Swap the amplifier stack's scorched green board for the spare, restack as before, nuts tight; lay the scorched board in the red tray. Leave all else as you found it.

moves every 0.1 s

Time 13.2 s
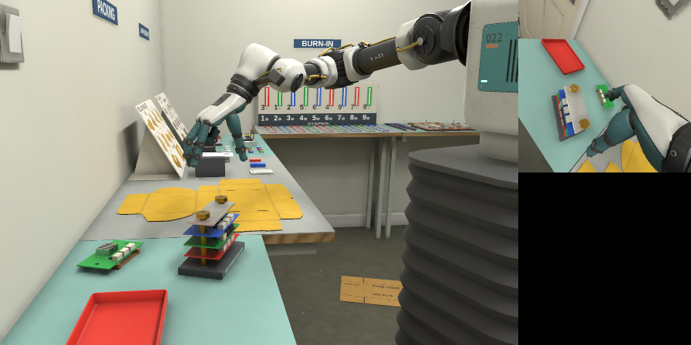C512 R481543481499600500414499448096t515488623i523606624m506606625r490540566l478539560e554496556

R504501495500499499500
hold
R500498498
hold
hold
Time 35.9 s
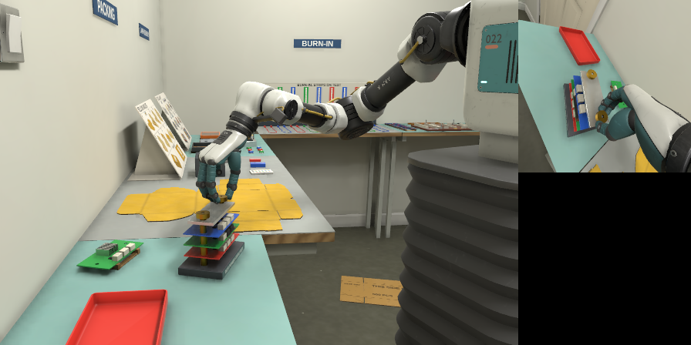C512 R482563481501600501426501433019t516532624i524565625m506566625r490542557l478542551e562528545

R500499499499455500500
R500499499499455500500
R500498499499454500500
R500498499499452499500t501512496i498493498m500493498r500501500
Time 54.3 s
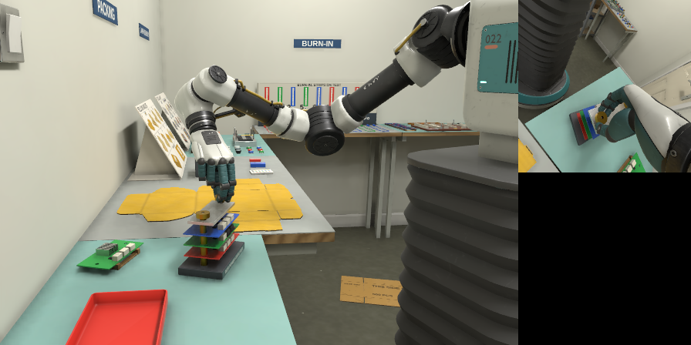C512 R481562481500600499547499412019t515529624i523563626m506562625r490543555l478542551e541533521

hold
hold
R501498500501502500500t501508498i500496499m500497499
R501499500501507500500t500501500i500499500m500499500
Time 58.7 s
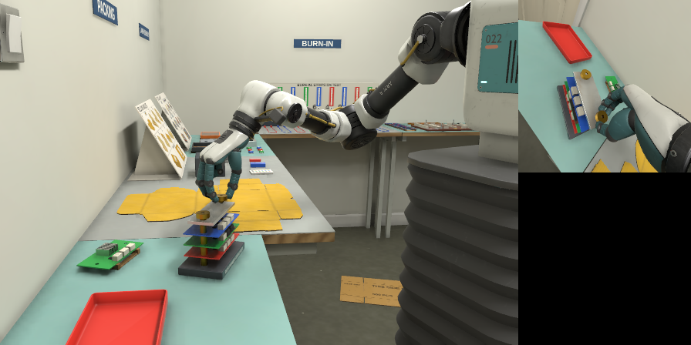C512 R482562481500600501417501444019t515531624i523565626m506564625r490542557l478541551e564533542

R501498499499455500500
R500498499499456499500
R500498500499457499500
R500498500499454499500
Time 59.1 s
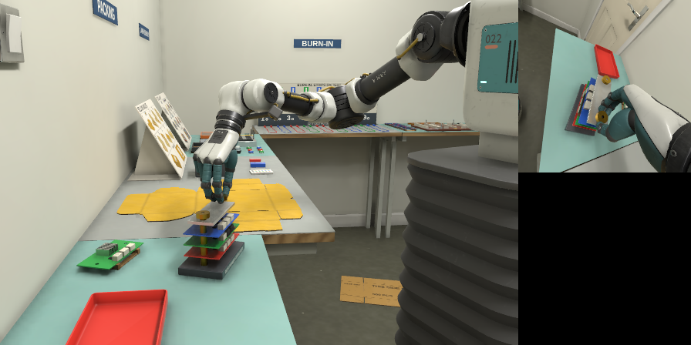C512 R482562481500600501462501407019t514531624i524565626m506564625r490542556l478542551e557521547

R501498499499451500500t502507498i500494498m500496498r499501499
R501498499499448500500t502509498i499493498m500495498
R501498499500446500500t502507498i499494498
R501498499500451500500m500496499
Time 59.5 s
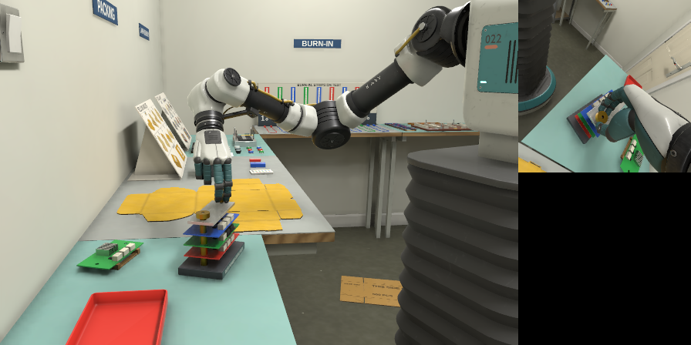C512 R481562481500600500529500404019t515530624i524565625m506563624r489543556l478542551e546531530

R502498499500469500500t501508498
Rt500510497
R502498500501498500500t500512497i499494499m500497499
R502498500t500514496i499493498m500496498
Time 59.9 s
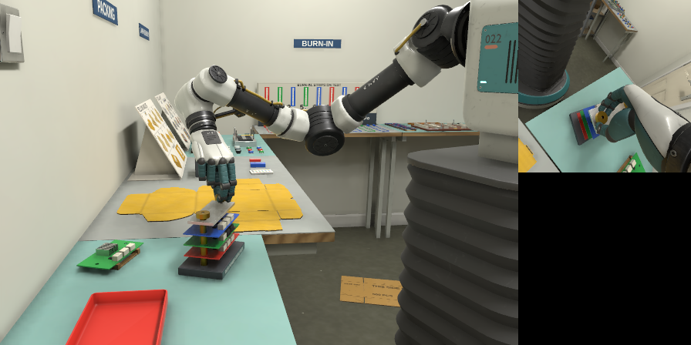C512 R481562481500600500547500412019t515530624i523564625m506563624r489543556l478542551e541533521

hold
Rt501511497i500494498
R502498500500502500500t501505499i500498500m500498500
R502498500500505500500t500499500i500501500m500501500
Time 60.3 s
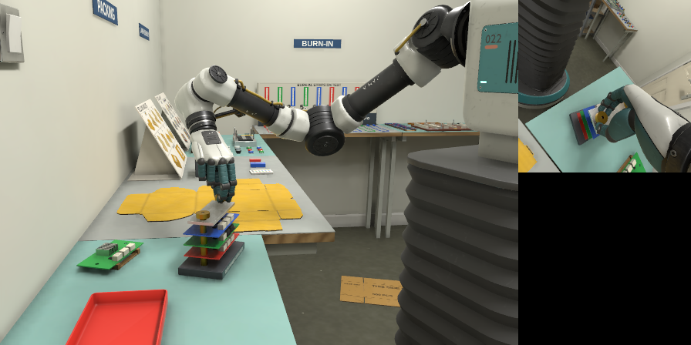C512 R481562481500600500545500411020t515529624i524564626m506563625r489543556l478542551e541533521

R502498500501520500500t500497500i499503500m500503500
R502498500501539500500t500495500i499505500m500505500
R502498501500551500500t501494500i500507500m500507500r500499504l501498502
R502498501500553501500m500506501l501497503
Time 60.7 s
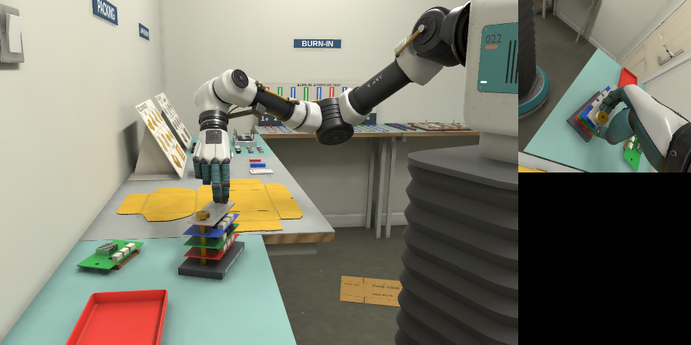C512 R482562481501600501497501400032t515523624i523571625m506569625r490542558l478540552e548529535

R501499500500551501500r501497504l500499505
R501498498500548501500r500499505l500500503
R501498497499546501500r500499505l500500502
R501498496499546501500r500500504l501500502
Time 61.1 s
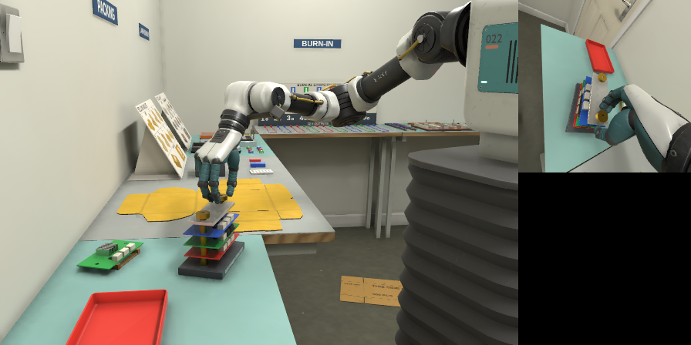C512 R482562481501600501438501421035t515521624i524572625m506572625r490540564l478539556e558520549

R501499497500547501500
R500499498500547500500r500500502l500500502
R500499499500546500500r500500501l500500502
R499499499501546500500
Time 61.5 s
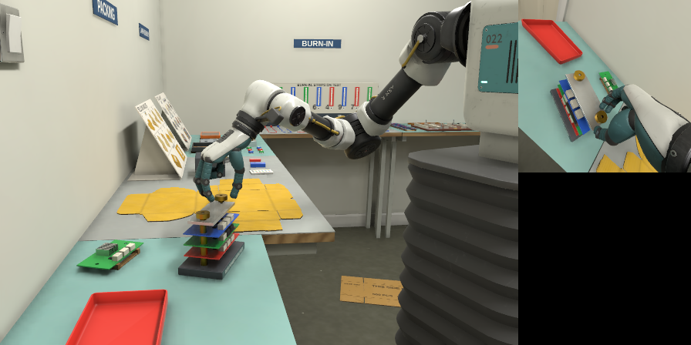C512 R482562481500600499404500471036t515521624i524572625m506572625r490540566l478539559e565538537

R500499498501547500500
R501499498501548499500
R502500498501551499500
R501500498501554499500
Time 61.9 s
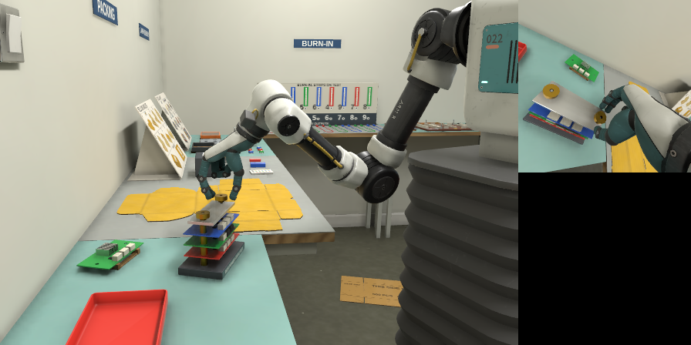C512 R482562481500600499407500536036t515521624i524572625m506572625r490540566l478539559e567557502

R501500497501555499500
R501499497501555499500
R501499497501540499500
R501499497501519499500
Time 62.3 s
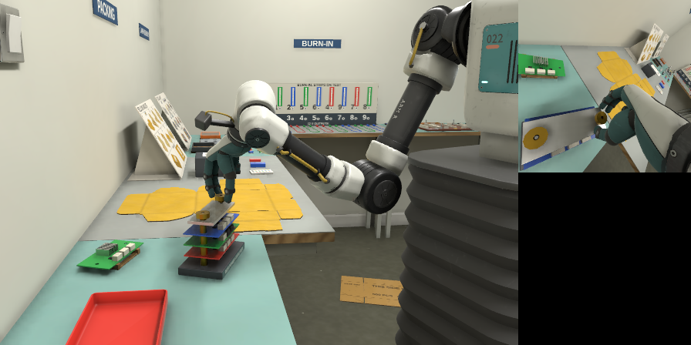C512 R481562481499600500445500583036t515521624i524572625m506572625r490540566l478539559e561557479

hold
hold
hold
Rt500509500i500490500m500490500
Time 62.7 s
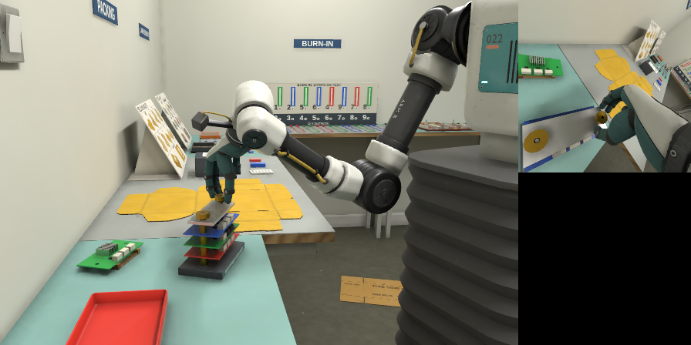C512 R482562481500600500446500584035t515522624i524572625m506571625r490540566l478539559e560557478

Rt500511500i500488500m500489500
Rt500503500i500497500m500499500
Rt500503499i499499499m500499499r500500499
Rt501508497i499497498m500496497r500500497l501500497
Rt501511497i499495498m500494498
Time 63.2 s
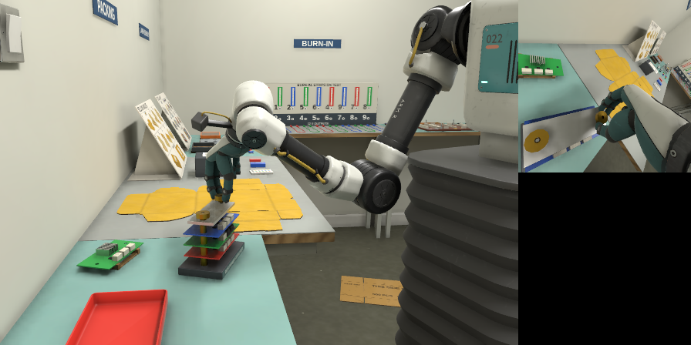C512 R482562481500600500445500584021t515530624i523566625m506565625r490540565l479539559e560557478

R501498500500494500500t501508498m500496498r500500497
R501498500500476500500t501508498i499494499m500495499r500500497l501500498
R502498500500460500500r500500497l500500498
R502498500499450500500t500509498r500500497l500500498
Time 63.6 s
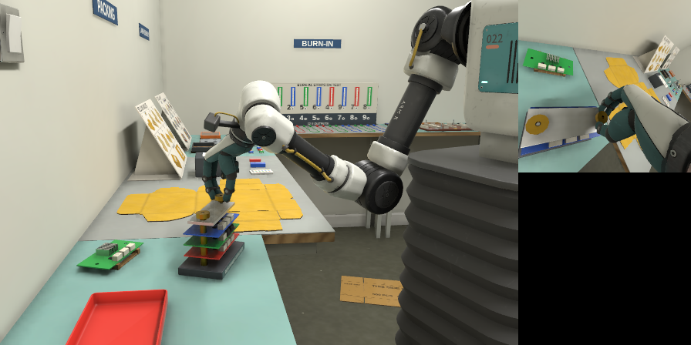C512 R482562481501600501425500566019t516530623i523565625m506564625r490540561l479539555e564558484

R501498500499450500500r500500497l500500498
R501498500500449500500t500511497i500493498m500495498l500501498
R501498500500450501500r500501498l500501498
R501498500499451500500t499513496i499493498m500495498
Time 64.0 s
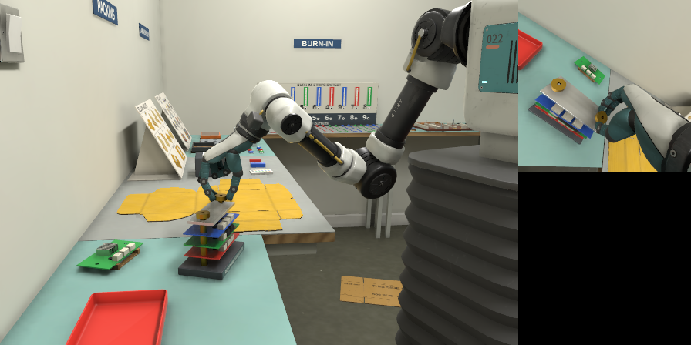C512 R482562481500600501400500505019t516530624i524564625m506563625r490540558l479540553e567554512

R502498499499457499500r500501499l500501499
R502498499499473499500
Rt499512497i499492498m500494498r499501499l500501499
hold
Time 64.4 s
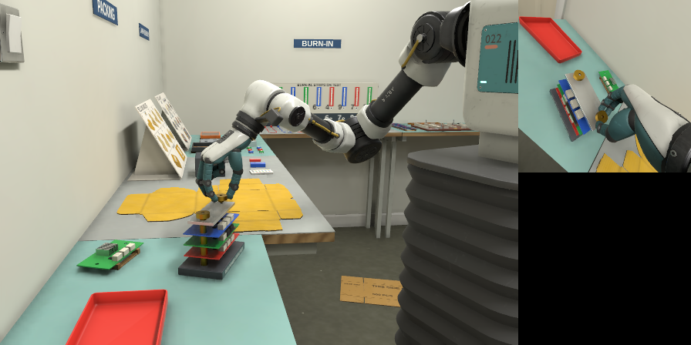C512 R482562481501600501406501465018t516531623i524565625m506564625r490541557l478541551e565540535

R501498498499500500500
Rt499511497r500502499
hold
R501498499500501500500i499493498
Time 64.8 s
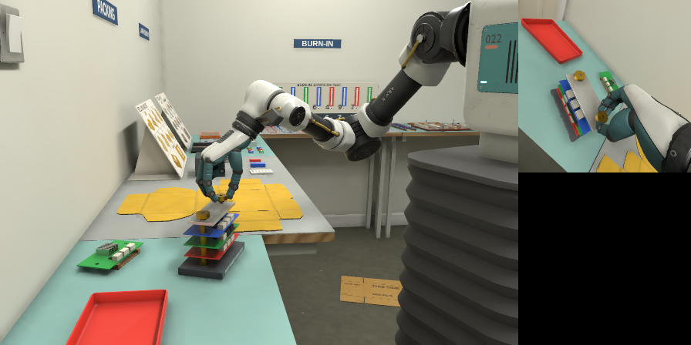C512 R482562481500600500406500465018t515531624i524564625m506564625r490543556l478542551e565539536

R501498499500502500500t500505499i499497499m500497499r500499500
R501498499500504500500t500499500i500501500m500501500
R500499500500514500500t500498500i500502500m500502500
R500499500500529500500t500496500i500504500m500504500
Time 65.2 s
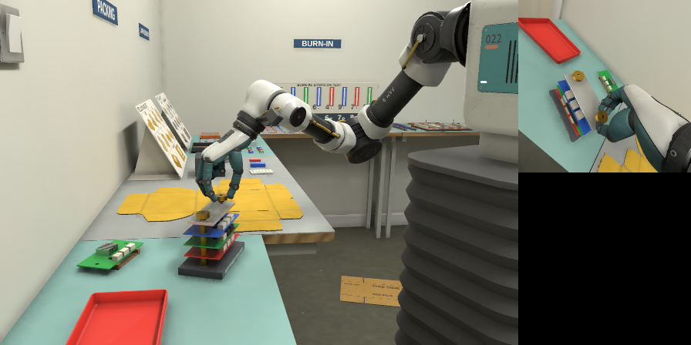C512 R482562481500600500404500471022t514529624i524567625m506566626r490542556l478542551e566542533

R500499499501541500500t500493500i500506500m500506500r500499502l500499502
R500499498501547500500r500499506l500499503
R500499498501549500500t501496500r500499506l501497504
R501499498501551500500i499500500r500499503l501499505
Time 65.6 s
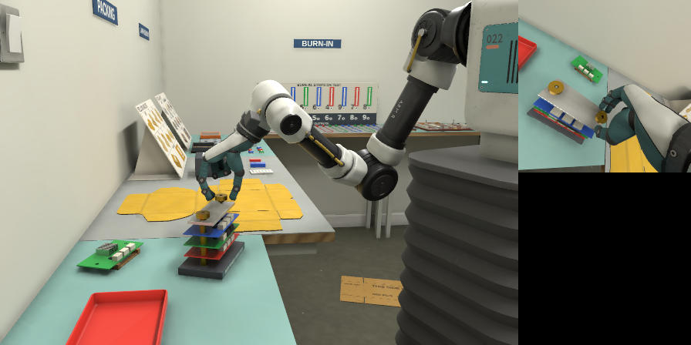C512 R482562481500600499404500527034t514523624i524572625m506572626r490541561l478540554e567558501

R501499499501551499500r500500502
R501499499501551499500r500500502l500500503
R500498500501542500500r500501503
R500498499501525500500r500500502l500500502
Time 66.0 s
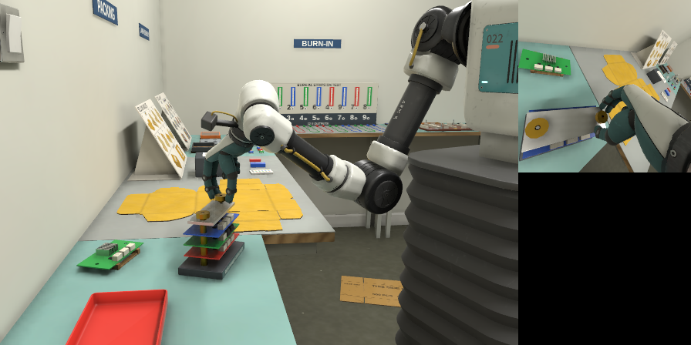C512 R482562480500600499439501579034t515522624i523572625m506572626r490541564l478539558e561557480

R501498500501509500500r500500502
hold
hold
hold
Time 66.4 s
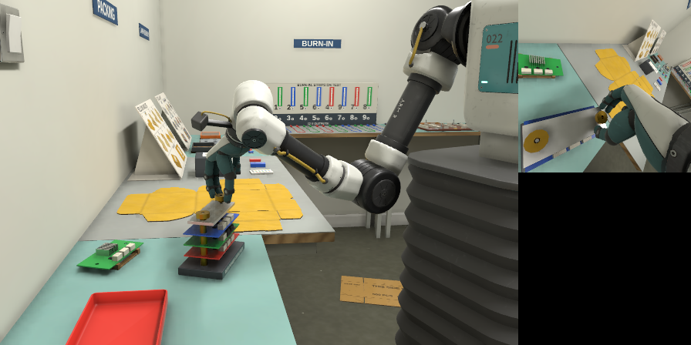C512 R482562481500600500446500584034t515522624i523572625m506572626r490541566l478539560e560556478

hold
Rt500509501i500489500m501489500
Rt500502500i500498500m500498499
Rt500502500i500497499m500497499
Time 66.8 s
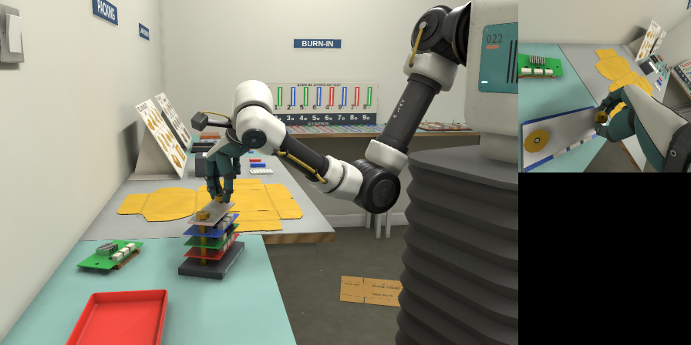C512 R482562481501600500446500584025t515527624i524567626m506567625r490541566l478539560e560556478

R501498499t500505500i500494500m500499500
Rt500504500i500495500m500501500
Rt500504500i500498500
Rt500503499i499497499m500498499
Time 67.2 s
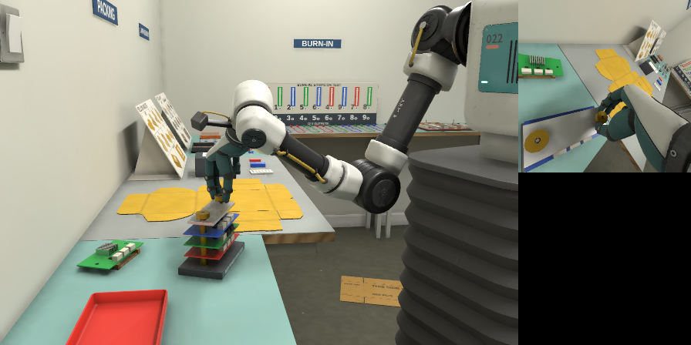C512 R482562481500600500446500584022t515529625i524565626m506568625r490541566l478539560e560556478

Rt501509498i499494499m500494499r500500498l501500498
Rt501513496i499491497m500492498r500500497
Rt501513496r500500497l501500497
R501499500500491500500t501510497i499493498m500495499r500500497
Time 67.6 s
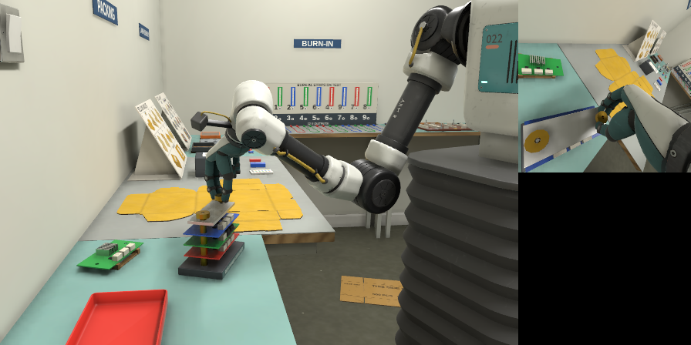C512 R482562481501600500445500584019t515530624i524563625m506565625r490540563l479540557e560556478

R501499500500471500500r500500497l500500498
R502498500500453500500r500500497l500500498
R502498500499444500500r500500497l500500498
R501498500499444500500t500513497i499493498l500501498
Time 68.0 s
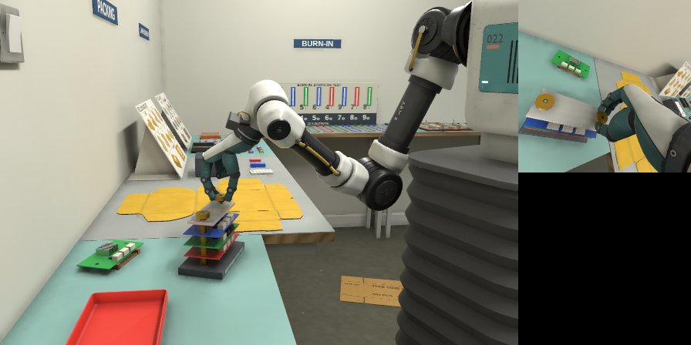C512 R482562481501600500408501538019t516530624i524563626m506564625r490540559l479540554e565559492

R501498500499447501500t500514496i499492498m500495498r500501497l500501498
R501498500500450501500t500515496l500501498
R502498499500452500500l500501498
R501499499499454499500r499501499
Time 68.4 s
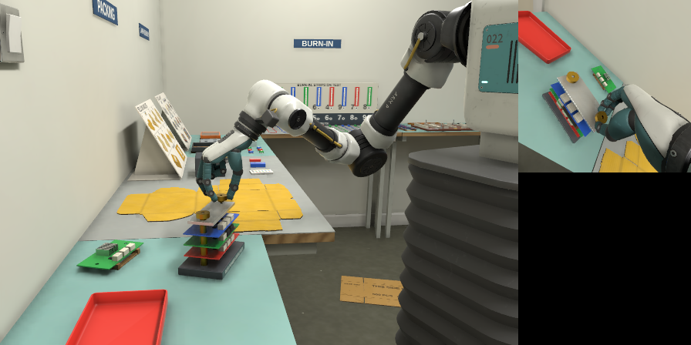C512 R482562481500600501404500473018t516530624i524563626m507564625r490541557l478541552e566547526

R501499499499455499500t499514496l500501499
R501499499499455499500
R501499499499454500500m499493498r500501499
R500499500499456499500
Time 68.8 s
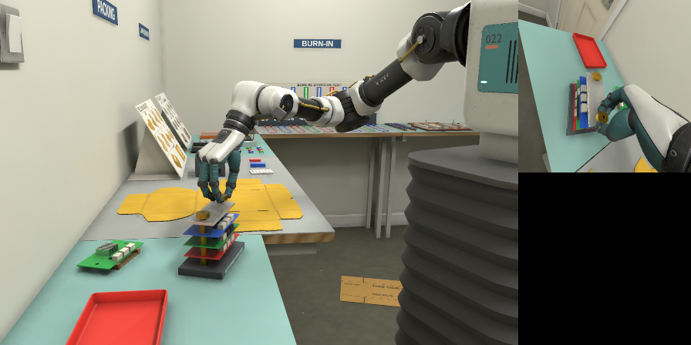C512 R482562481500600501436501423018t514531624i524563626m506565625r490542556l478542551e560523548

R499498501499457499500
R499498500499455499500
R500497500499451500500
R500497499499448500500
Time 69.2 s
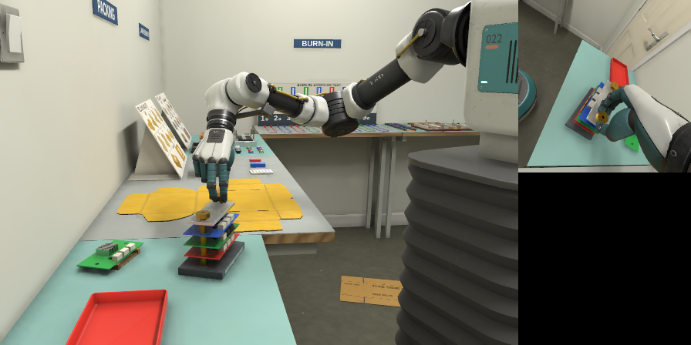C512 R482562481500600500492500400018t514531624i524563626m506565625r490543556l478542551e552525541

R500496499500445500500
R500496498500450500500
R501496498500468500500t503513496i498492497m500492497
hold
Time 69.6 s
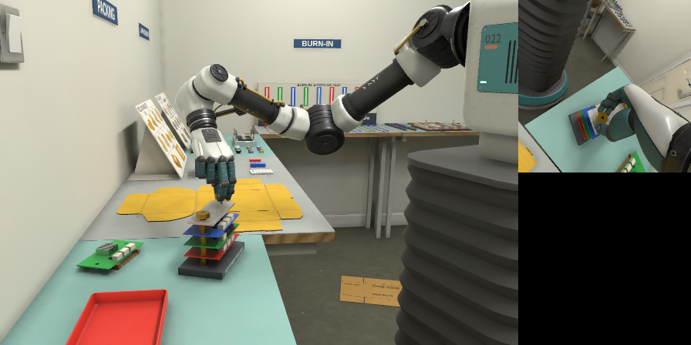C512 R481561481501600499546499411018t515530624i524562625m506564625r490543556l478542551e541532522

hold
R502498500501500500500t501514496i499493498m500495498
Rt500510498i499495499m500497499r500501500
hold
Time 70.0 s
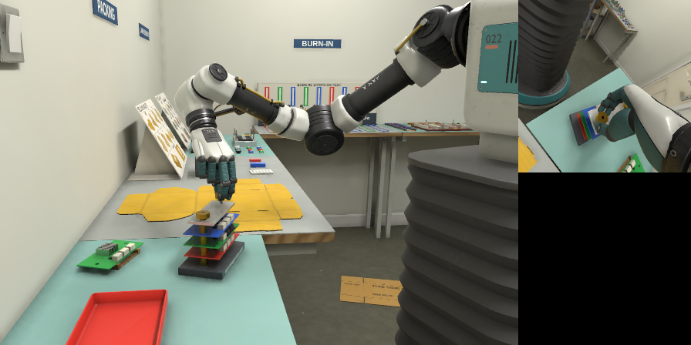C512 R482561481501600500547500412019t515529624i524563626m506564625r490543556l478542551e540533521

R501498500m500496498
R501493500
R501487500t500509497
R500483491500502501500m500497499
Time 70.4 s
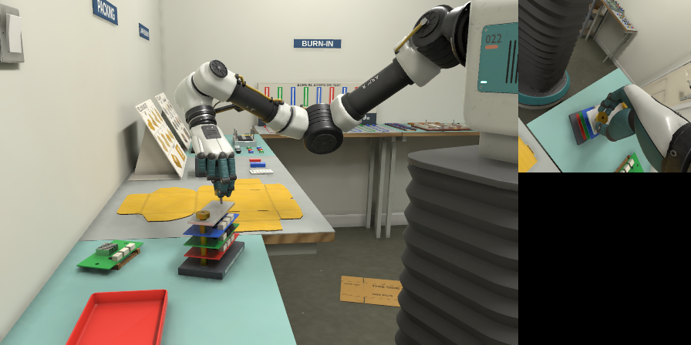C512 R481559481501600500546500411019t515529624i524563626m506564625r490543556l478542551e540532521

R500485478500505501500
R499490463500509500500t501509498i499496499
R498495452500513500500t501508498
R498498446500514500500
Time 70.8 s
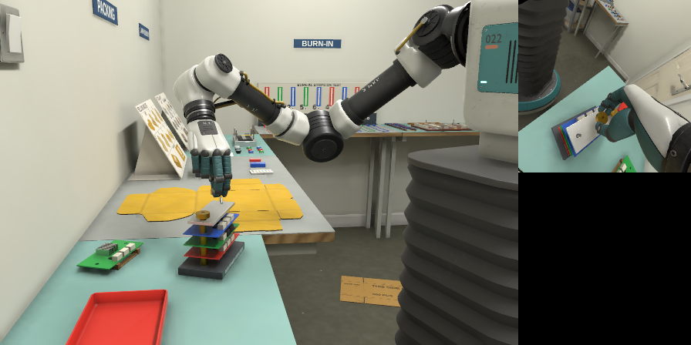C512 R481556466501600500534500406019t515529624i523563626m506564625r490543556l478542551e538535513

R498499444500515500500
R498500446500515500500
R498502445500515501500
R498507446500515501500
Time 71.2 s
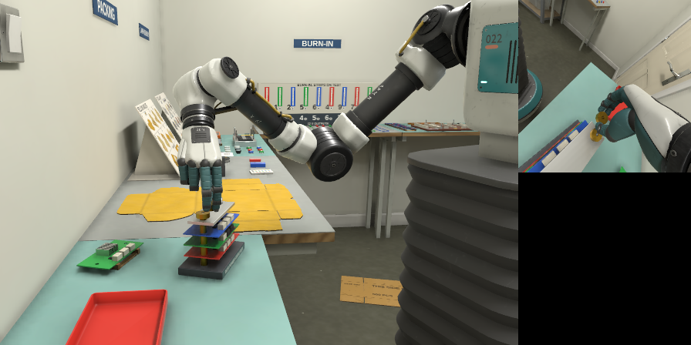C512 R480557445501600500515500401019t515529624i523563626m506564625r490543556l478542551e539542494

R498514447500515501500t501510498i500494498m500496498
R498524453500515500500t501511497m500495498
R499532460500515501500i499494498
R500541470500515500500t501512497
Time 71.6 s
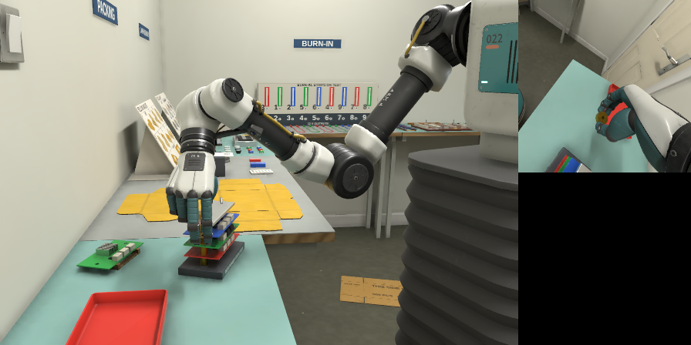C512 R479567428501600500495500400019t515530624i524562625m506564625r490543556l478542551e545547475

R501546479500515501500
R501545489500513501500t501511497
R501541495500510501500
R501533499501506501500
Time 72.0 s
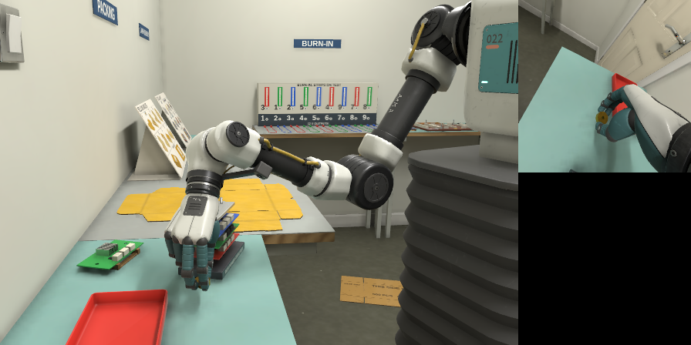C512 R479584423501600500479500402019t515530624i524563626m506564625r490543556l478542551e554552470

R501524500
R501516500t501510497
R501509500t501508498i499496499m500496499
R501504500
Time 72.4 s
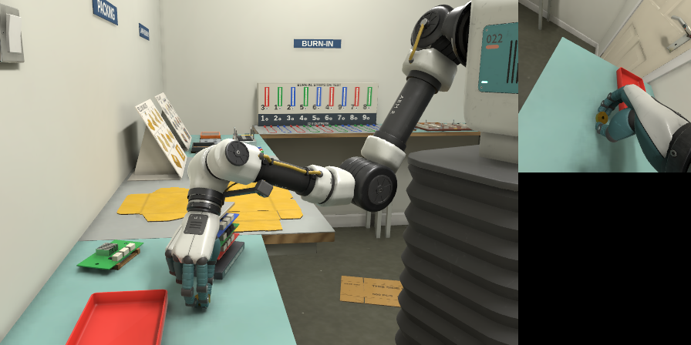C512 R478591423500600501478501402019t515529624i523563626m506564625r490543556l478542551e556553470

hold
R501499500
hold
hold
Rt500505499i500497499m500498499
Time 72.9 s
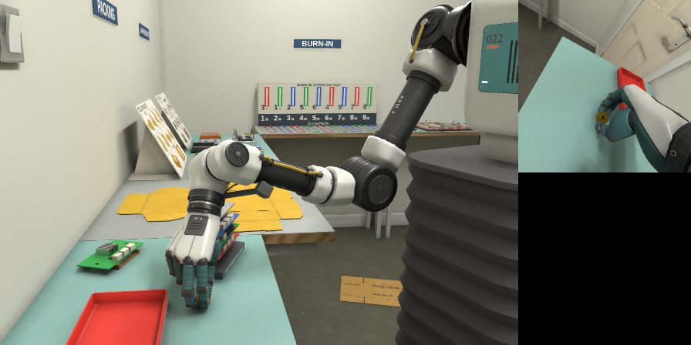C512 R478591423500600501478501402019t515529624i523563626m506564625r490543556l478542551e556553470

Rt500501500i500499500m500499500
Rt500499500i500502500m500502500
Rt500497500i500504500m500504500
Rt500494500i500509500m500507500r500499501l500500501
Rt500492500i500509500m500508500r500498503l501498503
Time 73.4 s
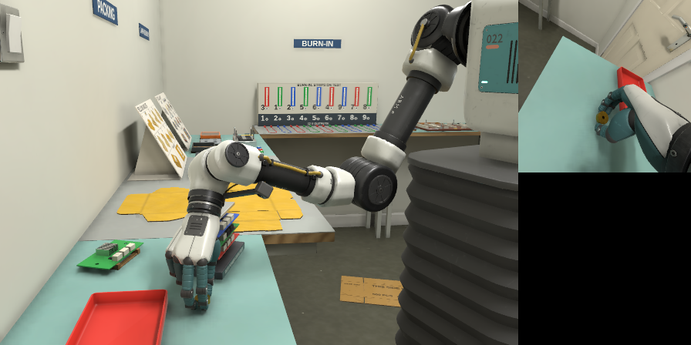C512 R478591424500600501478501402027t515526624i524568626m506569625r490543556l478542551e556553470

Rm500505500r500497505l501497504
Rt500497500r500499506l500499504
Rl500499503
Rr500500503
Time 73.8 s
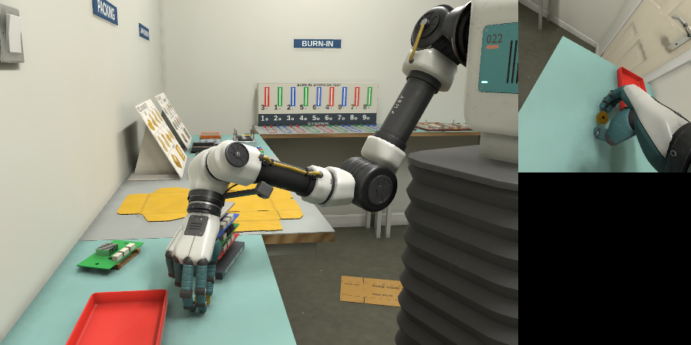C512 R478591424500600501478501402039t515520624i524574626m506574625r490541563l478540556e556553470

Rr500500502l501500502
R501498499r500500502
R501495499r500500502l500500502
R501488499
R501479500500501500500
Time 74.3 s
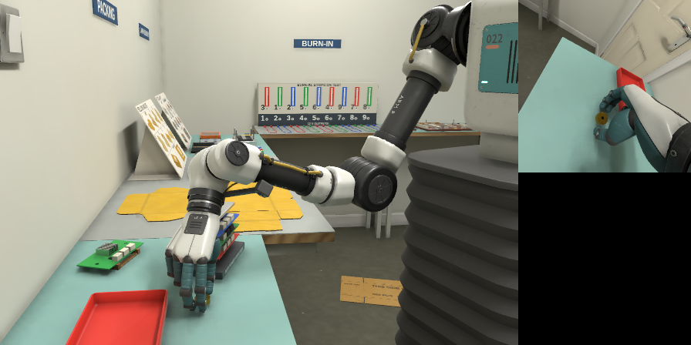C512 R478590423500600501478501402039t515520624i524574626m506574625r490541566l478539559e556553470

R501470500500504500500
R501466501500508500500
R501463501500513500500
R501462502500517500500
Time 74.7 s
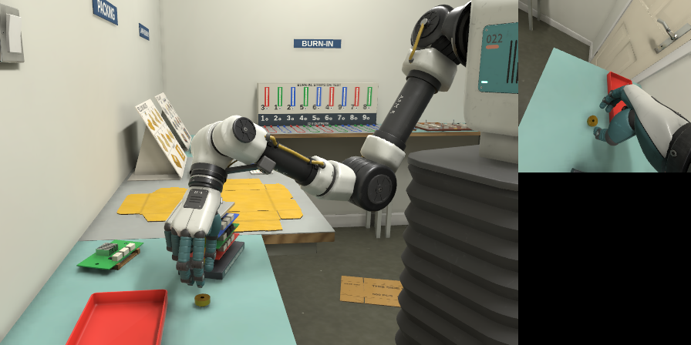C512 R478578424500600500469500405039t515520624i524574626m506574625r490541566l478539559e555553469

R501462504500519500500
R501463507500520500500
R500465512500519500500
R499467516500519500500
